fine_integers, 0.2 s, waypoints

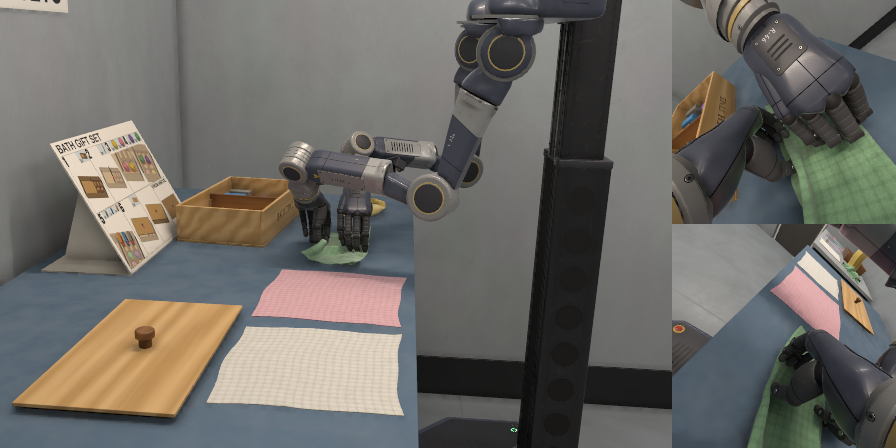R 343 1 16, -5 1 -100, -1 100 1, 35, tips 14 22 124, 21 72 125, 4 72 125, -13 73 122, -28 75 109. L 441 2 16, -5 0 -100, 11 99 0, 36, tips 15 -21 125, 21 -72 125, 4 -72 125, -13 -73 122, -27 -75 109. Base. Camera 262 1563 475, 9 -96 -26, -100 -10 2
34252,58,1621,96,-30895,-159,3503,1420,2202,12419,2104,7203,12524,360,7207,12507,-1271,7252,12207,-2783,7485,10945,44063,227,1567,-1641,-30841,27,3590,1525,-2118,12461,2082,-7198,12523,403,-7217,12531,-1260,-7298,12176,-2736,-7461,10890,0,0,0

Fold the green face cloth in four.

34169,66,1439,99,-30919,-289,2690,1570,2551,12401,2104,6810,12524,359,6800,12514,-1271,6619,12158,-2782,7091,10944,44006,285,1304,-1644,-30808,-13,2563,1525,-2664,12410,2082,-6734,12524,403,-6779,12517,-1260,-6807,12176,-2735,-6968,10890,4,-25,0
